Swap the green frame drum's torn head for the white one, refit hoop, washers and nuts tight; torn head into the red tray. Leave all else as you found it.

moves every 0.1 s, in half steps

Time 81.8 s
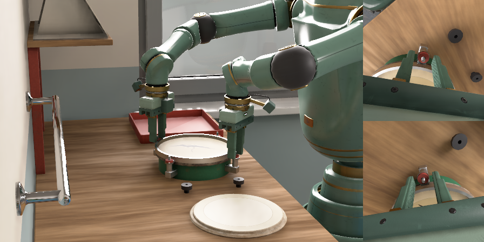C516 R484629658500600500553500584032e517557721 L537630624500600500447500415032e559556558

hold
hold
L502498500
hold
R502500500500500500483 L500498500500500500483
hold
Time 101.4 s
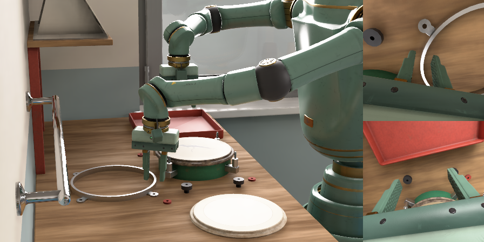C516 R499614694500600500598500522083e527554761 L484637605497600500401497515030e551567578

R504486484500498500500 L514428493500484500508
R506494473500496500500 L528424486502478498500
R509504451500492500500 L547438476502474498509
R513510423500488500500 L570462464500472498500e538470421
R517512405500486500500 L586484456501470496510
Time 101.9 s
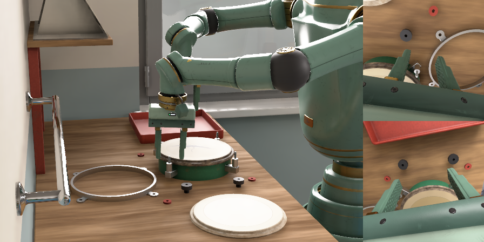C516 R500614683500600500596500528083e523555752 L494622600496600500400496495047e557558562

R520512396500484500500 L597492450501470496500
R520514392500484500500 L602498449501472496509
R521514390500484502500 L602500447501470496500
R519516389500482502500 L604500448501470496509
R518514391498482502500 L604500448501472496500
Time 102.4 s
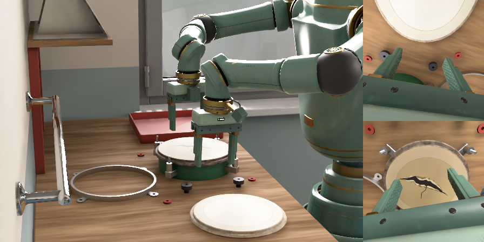C516 R506618650500600501590500544083e517558724 L524621585498600500407498465075e577555540

R520514394498484500500 L600500449501472496508
R519512400500486500500 L595500454501472496500
R515510417500488502500 L578502462500478498503
R508506444498490502500 L555502474498486498500
R504502472 L530500486498492498500
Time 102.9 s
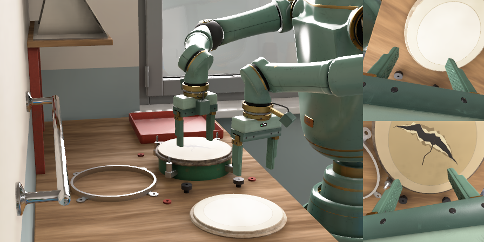C516 R511621628500600501584499554083e520559701 L544621575499600500415499447086e598552530

R500500490 L512500494500496498500
hold
hold
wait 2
B500500499
B500500491
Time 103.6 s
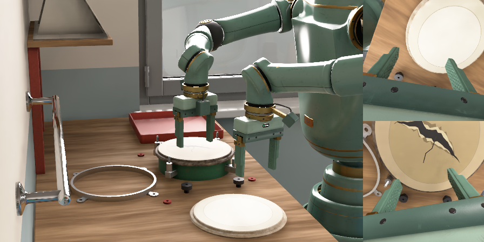C516 R511621628500600500584500554083e521560700 L545621574500600500416500446086e600552529

B500500476
B500500460
B500500447
B500500438
B500500434
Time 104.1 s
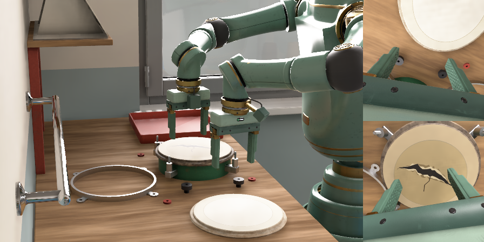C516 R505621647500600500592500540083e527560717 L531621589500600500408500460086e578552536

B500500436
B500500442
B500500453
B500500468
B500500484
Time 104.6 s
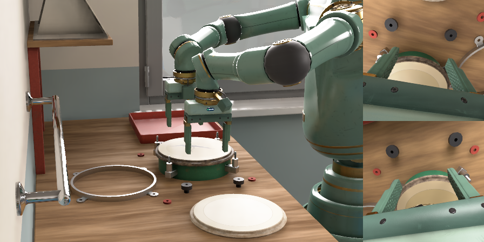C516 R504621672500600500598500521083e539560736 L517621610500600500402500479086e553552549

hold
hold
hold
hold
R502506498 L502508502
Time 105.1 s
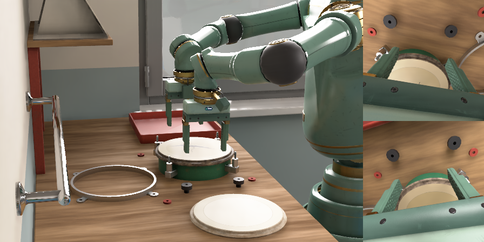C516 R504621673500600500598500520083e539560736 L517621611500600500402500480086e552552549

R503516492 L503520504
R502528488 L503532506
R502534488500498500500 L501538508500498500500
R503532490 L501534508
R503526493 L503528506
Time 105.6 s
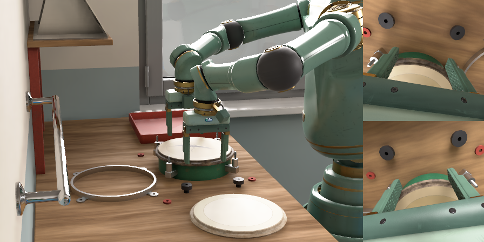C516 R504629670501600500598499521083e540564733 L517630612500600500402500479086e551556551

R501518496 L502520502
R502512498 L500512502
R501504496 L501504504
R501500494 L501500508
R503498490 L499498510
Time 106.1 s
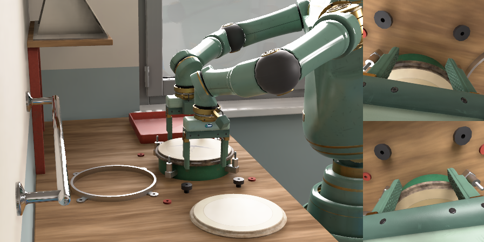C516 R504632669500600500598500521083e541566731 L517633613500600500402500479086e550558552

R503500490 L498498512
R503500492 L497498510
R505498491 L499500508
L499500508
hold
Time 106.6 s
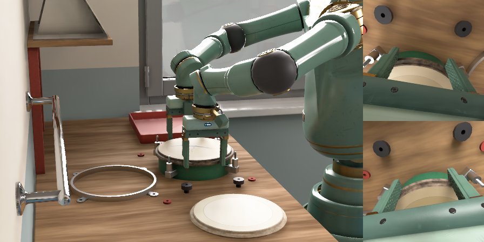C516 R505632667500600501598500521083e541565729 L517633615500600499402500479086e548558553

R503500492
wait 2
R503496493 L499496506
R503492493 L499490506
R503482493 L501482506
R503474493 L501474506
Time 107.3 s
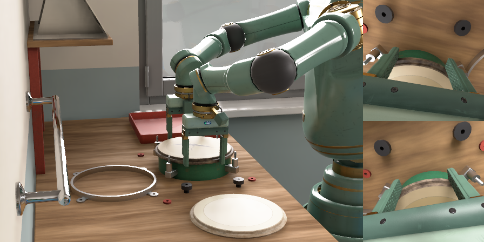C516 R505630667500600501598500521083e540565729 L517631615500600499402500479086e548557553

R503464493 L501466504
R503458493 L501460504
R503464493 L501462506
R505472493 L501472506
R503484493 L499484506
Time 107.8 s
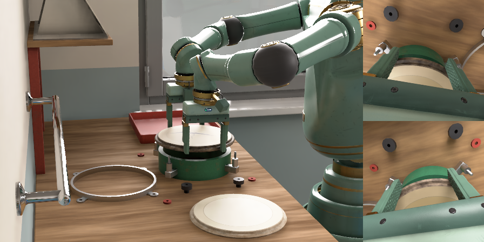C516 R505622667500600501598500521083e539559730 L517623615500600499402500479086e549554552

L499492506
hold
hold
R501496510 L497496521
R498496529 L496496539
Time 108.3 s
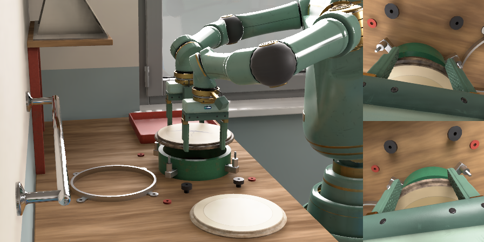C516 R504621669500600501598500521083e539559732 L516622617500600499402500479086e548554553

R494498553 L489498566
R490498574 L486498587
R488498587 L484496599
R487498591 L485494603
R487498593 L485496605
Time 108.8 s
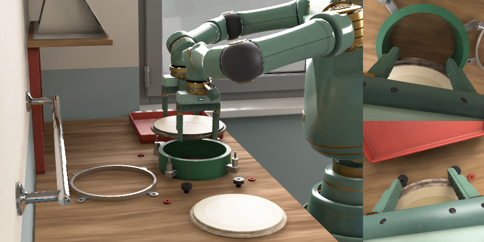C516 R501621689500600501598500521084e541558750 L512622637500600499402500478086e533556570

R487498593 L485496607
R487498593 L485496607
R487496593 L485496605
R487496593 L485496605
R487498593 L485494607504500501500
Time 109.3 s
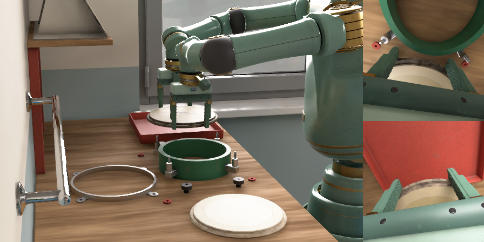C516 R495621719500600501598500522084e547556767 L507622667500600498402500478086e523557595

R487498595 L485494607
R487498593 L485496607
R487498591 L487496603
R487500589 L486498601
R487508581 L487506593
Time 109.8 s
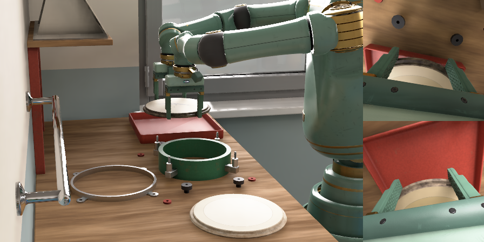C516 R491621746500600501598500522084e554554778 L503623694500600499402500478086e523557623

R492518568 L491518580
R495528551 L495528561
R495534535500500500500 L495532547
R497530523 L497528533
R499520510 L497518523502500502500
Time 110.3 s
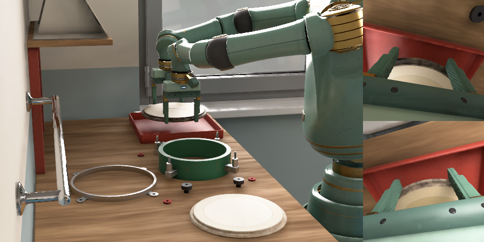C516 R489629758500600501598500522084e556558780 L501630706500600499402500478086e528562640

R502508502 L500508512
hold
hold
R501504492 L499502504
R501510492 L499508504
R501516490 L498516502
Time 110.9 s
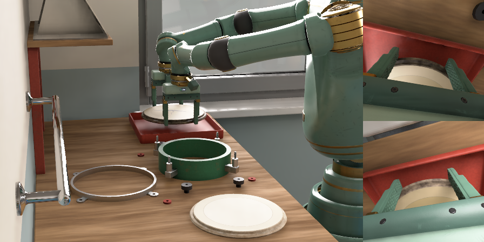C516 R489631759500600501598500521084e556559780 L501632707500600499402500478086e530564642

R501524490 L498522502
R503530492 L500528502
R503532492 L501532504
R503528493 L501528504
R503524492 L501522504
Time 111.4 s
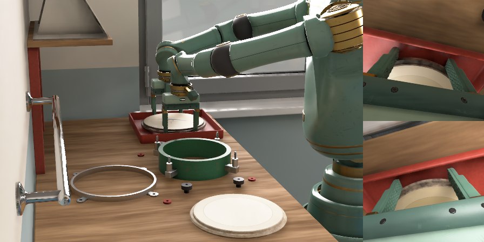C516 R488639758500600501598500521084e556563777 L500640706500600499402500478086e532568644

R503516492 L501514504
R503508493 L501508504
hold
hold
R500500500 L502498498
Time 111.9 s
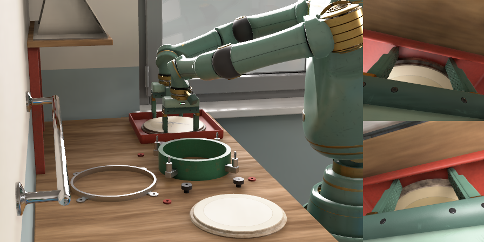C516 R488642758500600501598500521084e556565776 L500643706500600499402500478086e533569645

R499498506 L505498491
R499494508 L503494490
R501488504 L499488496
R500480500 L500480500
R500472500 L500472498
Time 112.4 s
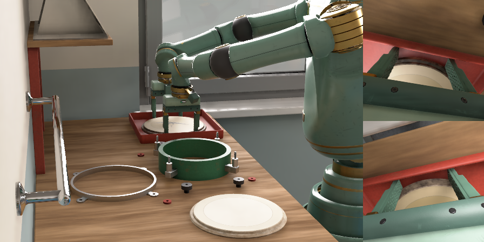C516 R488640759500600500598500522083e556563777 L501640705499600500402499478086e531568641

R502456498500502500500 L499456496500502500500
R503438492500506500497 L501436494500506500496e479462479
R508426483500510500500 L502424484500512500500e475454469
R514426472500514498500 L500422470500516498497
R521442448498518498500 L496438446500518498500
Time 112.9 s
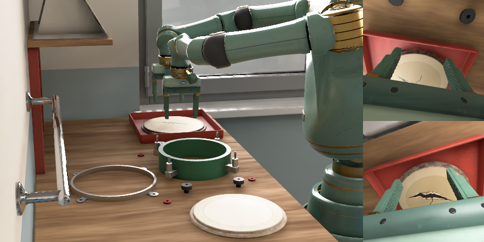C516 R489623756500600500599500515080e557555781 L501623701499600500401499486079e525559634

R530466427498520500495 L495462422500520500497
R535484408500520500500 L494482402500520500500
R542494397500520498497 L494494392498520498497
R545500390500520498500 L494500386498520498500
R543500395500520500497 L494500386500520498497
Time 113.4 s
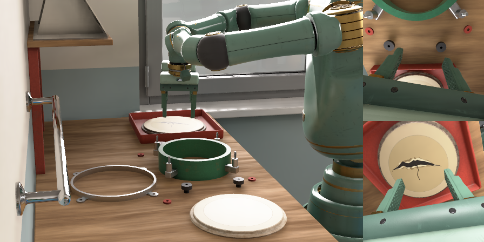C516 R500618731500600500600500495072e554555778 L499618675499600501400499505073e522557607

R541498395500520500500 L494502386500522498500
R543498393498520498497 L494502386498522498497
R543500393498520498500 L494502386498520500500
R541500395500520500497 L494500388498520500500
R543500395500520500500 L494500386498520498500
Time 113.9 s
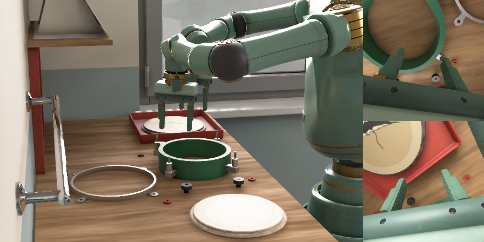C516 R511618702500600500597500476063e547560765 L497618644499600501403499525067e529557579

R542500397500520500497 L494502388498520498494
R540500401500518500500 L493500394500518500500
R537498408498518500500 L494500402500518500500
R528498431498514500500 L495500426498514500500
R518500457500508500500 L499500454498508500500
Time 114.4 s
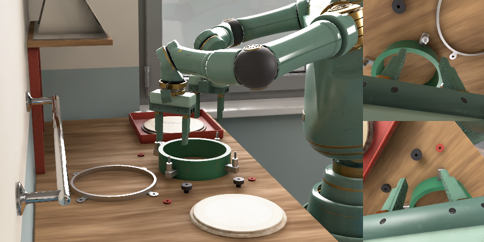C516 R522618677500600500591500459060e542564747 L495618617500600501409499541061e540557561

R509500480 L499498480
hold
hold
hold
L502500500
hold
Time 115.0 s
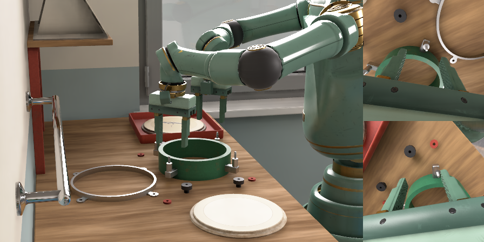C516 R523618674500600500591500458060e541564744 L495618615499600500409499542061e542557559

hold
R500500502 L502500502
hold
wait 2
B500500502
B500500511
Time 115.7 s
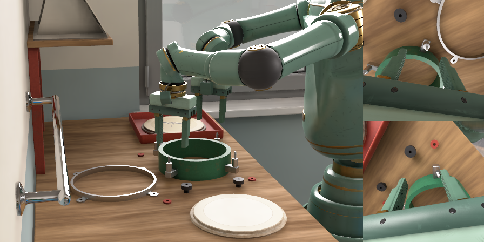C516 R523618674500600500591500458060e541564744 L496619615500600500409499542061e542557559

B500500525
B500500538
B500500549
B500500558
B500500566
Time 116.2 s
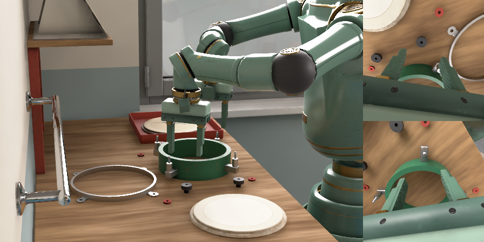C516 R523618657500600500596500473060e530564730 L506619594500600500404500527061e560557547

B500500570
B500500574
B500500575
B500500572
B500500568
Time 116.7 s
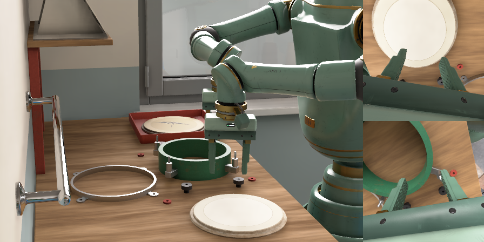C516 R530618628500600500600500501060e517564700 L531619563499600500400499499061e596557533

B500500561
B500500551
B500500540
B500500528
B500500515
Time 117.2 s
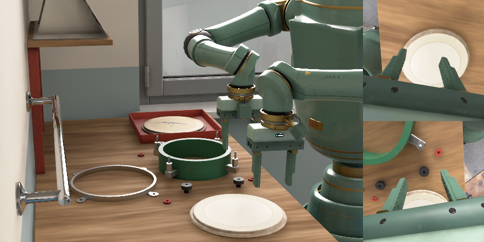C516 R538618612500600501598500518060e513564680 L550619548499600500402499482061e621557529

hold
hold
hold
hold
R492504489 L494504490
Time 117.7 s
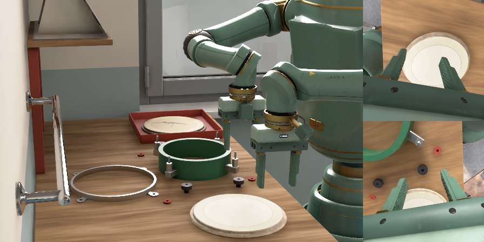C516 R539618611500600500598500519060e513564679 L552619547499600500402499481061e622557529

R482510475 L483510476
R469520457500498500500 L471520456500498500500
R458530442 L463530442
R460542443 L463542442500498500500
R464548452499498502500 L468548449
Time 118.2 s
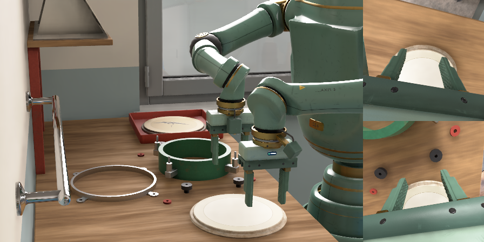C516 R530626599501600501598499520060e519566670 L544626535500600500402500480061e615561531

R475542469 L478542468
R489532483 L489532483
R497516494 L497518494
hold
R500500500
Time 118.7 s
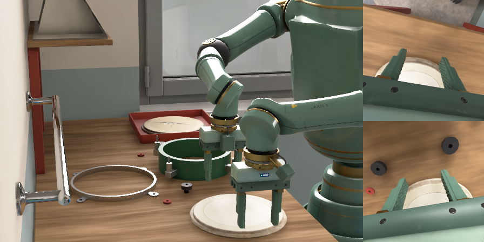C516 R527633594500600501598500521060e523569666 L540633530500600500402500480061e611565534

hold
hold
hold
L502498501
R503498499 L503496499
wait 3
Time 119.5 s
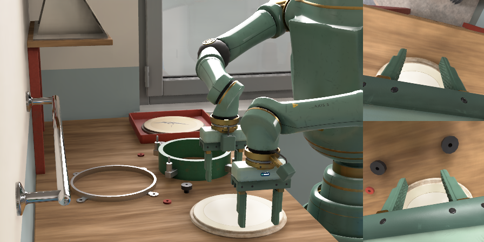C516 R527633593500600501598500521060e523569665 L541633529499600500402499480061e612564533

R500506500 L500508504
R502516496 L499518506
R504526493 L499528511
R504530493 L498536512
R503528495 L497534510
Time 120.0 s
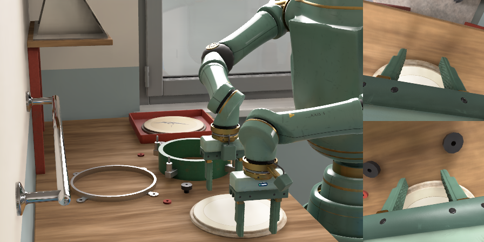C516 R528639592500600501598500521060e526572664 L540640532500600500402500480061e611567535

R502524496 L499526506
R502516496 L500518504
R503510499 L501510503
R502506496 L500504504
R501500494 L499500506
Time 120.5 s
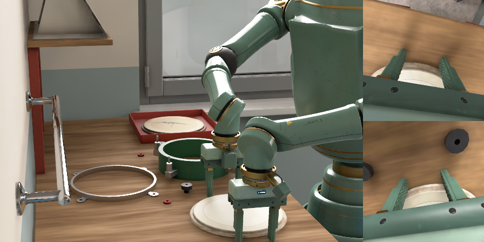C516 R528643591500600501598500521060e529574662 L540644533499600500402499480061e610570536

R502498492 L500498509
R504498488 L499498511
R503498490 L499498511
R502498492 L499500511
L496500512
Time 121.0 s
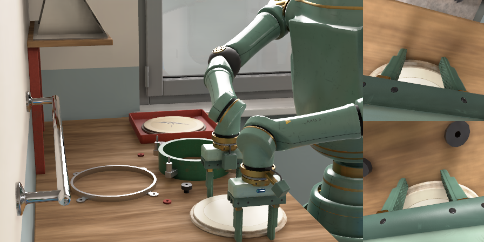C516 R528643589500600501598500520060e530573660 L540644534500600499402500479061e610570536

hold
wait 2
R505494496 L498496508
R505488496 L498490508
R505478496 L498478508
R505468496 L498466508
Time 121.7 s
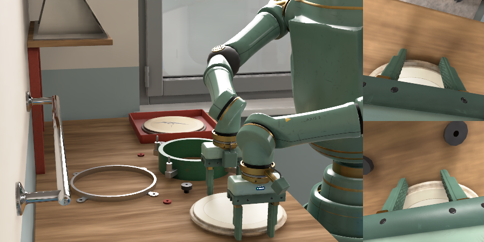C516 R528641589499600501598500520060e530572660 L540642534500600499402500479061e610569536

R503452495 L498452508
R502438496 L498440508
R502432496 L497434510
R503434495 L498434508
R505448496 L498448508
